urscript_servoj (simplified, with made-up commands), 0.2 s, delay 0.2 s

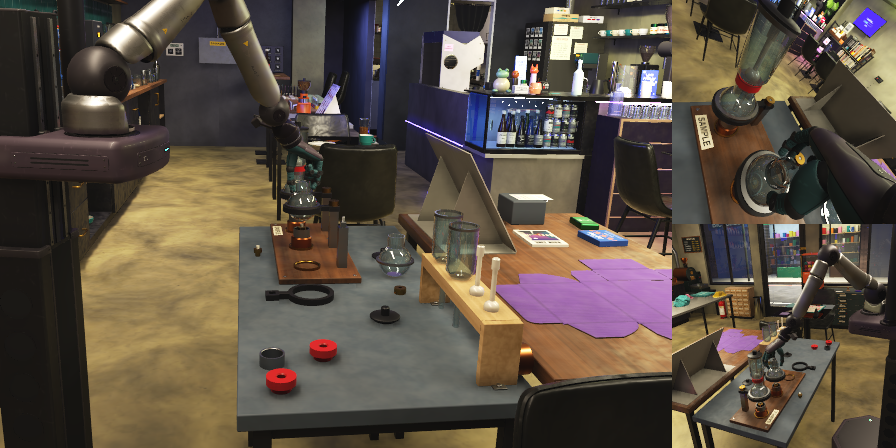R joints -55 53 -1 94 28 -5 -23, 396 481 189, 0 1 -100, 65 76 0, 51, tips 15 14 124, 24 79 125, 6 80 125, -10 41 64, -21 40 59. Torso joints 825. Base. Camera 597 -1229 544, -6 96 -26, 100 7 3
servoj([-0.9568, 0.9248, -0.0105, 1.6436, 0.4885, -0.0858, -0.4080])
rq_move(120)
set_thumb([0.015, 0.014, 0.124])
set_index([0.024, 0.079, 0.125])
set_middle([0.006, 0.080, 0.125])
set_ring([-0.010, 0.041, 0.064])
set_little([-0.021, 0.040, 0.059])
set_torso([0.825])
set_base([0.000, 0.000, 0.0000])

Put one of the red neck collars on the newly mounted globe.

servoj([-1.0064, 0.8485, -0.0776, 1.6684, 0.5151, -0.0225, -0.3918])
rq_move(91)
set_thumb([0.015, 0.009, 0.124])
set_index([0.024, 0.085, 0.125])
set_middle([0.006, 0.086, 0.125])
set_ring([-0.010, 0.040, 0.066])
set_little([-0.021, 0.039, 0.060])
